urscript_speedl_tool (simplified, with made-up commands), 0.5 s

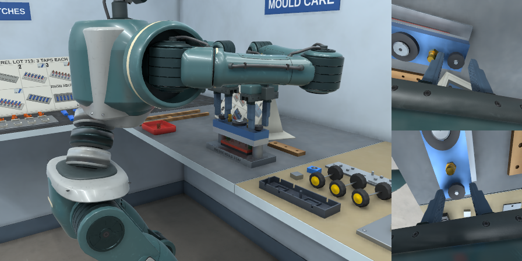R 183 274 1063, -1 100 -1, 84 1 55, 44. L 87 274 1214, -1 100 1, -55 -1 83, 44. Base. Camera 1178, 0 27 96, 100 2 0

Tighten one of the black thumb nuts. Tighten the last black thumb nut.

right: speedl(in_tool([-0.037, -0.039, -0.159, 0.00, 0.00, 0.00]), a=5)
right: rq_move(92)
left: speedl(in_tool([0.036, 0.039, -0.159, 0.00, 0.00, 0.00]), a=5)
left: rq_move(92)
set_base([0.000, 0.000, 0.000])
